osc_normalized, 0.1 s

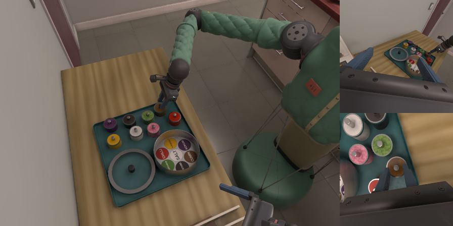R 680 -364 74, 37 -7 -92, -19 -98 0, 32. L 791 175 341, 52 -79 -33, -84 -54 -3, 110. Camera 950 249 950, -26 -51 -82, -89 46 -1

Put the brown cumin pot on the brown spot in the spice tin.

[0.011, 0.000, -0.019, 0.000, 0.000, 0.000, 0.42, 0.000, 0.000, 0.000, 0.000, 0.000, 0.000, -1.00]
